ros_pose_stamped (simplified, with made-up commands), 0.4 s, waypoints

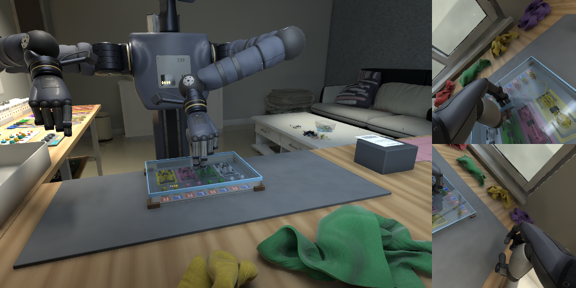R 463 -302 165, 0 0 -100, 97 26 0, 11, tips 18 28 107, 17 66 108, 6 43 74, -10 40 66, -21 39 60. L 467 -3 59, 2 1 -100, -100 0 -2, 7, tips 15 -33 124, 24 -55 125, 7 -55 124, -10 -43 56, -22 -42 51. Base. Camera 1110 -147 324, -91 28 -30, 30 96 -2
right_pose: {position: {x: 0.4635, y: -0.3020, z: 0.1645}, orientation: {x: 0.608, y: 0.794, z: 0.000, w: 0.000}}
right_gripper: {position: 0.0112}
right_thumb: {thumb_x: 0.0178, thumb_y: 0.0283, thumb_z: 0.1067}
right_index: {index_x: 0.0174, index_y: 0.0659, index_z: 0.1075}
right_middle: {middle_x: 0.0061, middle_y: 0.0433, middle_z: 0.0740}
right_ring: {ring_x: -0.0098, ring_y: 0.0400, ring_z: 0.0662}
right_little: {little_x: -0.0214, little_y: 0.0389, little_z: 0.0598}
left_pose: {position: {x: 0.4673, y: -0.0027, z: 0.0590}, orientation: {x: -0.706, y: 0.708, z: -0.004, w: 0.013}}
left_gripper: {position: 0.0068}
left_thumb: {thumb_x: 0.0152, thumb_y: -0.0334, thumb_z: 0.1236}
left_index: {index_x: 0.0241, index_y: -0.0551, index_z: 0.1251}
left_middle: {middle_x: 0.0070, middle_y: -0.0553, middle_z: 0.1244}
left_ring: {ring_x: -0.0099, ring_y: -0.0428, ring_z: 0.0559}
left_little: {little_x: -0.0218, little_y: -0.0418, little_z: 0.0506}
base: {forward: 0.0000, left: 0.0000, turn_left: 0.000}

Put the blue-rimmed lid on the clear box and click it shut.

right_index: {index_x: 0.0166, index_y: 0.0661, index_z: 0.1075}
right_middle: {middle_x: 0.0058, middle_y: 0.0437, middle_z: 0.0734}
right_ring: {ring_x: -0.0099, ring_y: 0.0400, ring_z: 0.0658}
right_little: {little_x: -0.0216, little_y: 0.0388, little_z: 0.0595}
left_pose: {position: {x: 0.4675, y: -0.0029, z: 0.0500}, orientation: {x: -0.707, y: 0.708, z: -0.004, w: 0.013}}
left_gripper: {position: 0.0000}
left_thumb: {thumb_x: 0.0160, thumb_y: -0.0505, thumb_z: 0.1175}
left_index: {index_x: 0.0216, index_y: -0.0466, index_z: 0.1218}
left_middle: {middle_x: 0.0059, middle_y: -0.0465, middle_z: 0.1197}
left_ring: {ring_x: -0.0100, ring_y: -0.0431, ring_z: 0.0558}
left_little: {little_x: -0.0215, little_y: -0.0418, little_z: 0.0505}
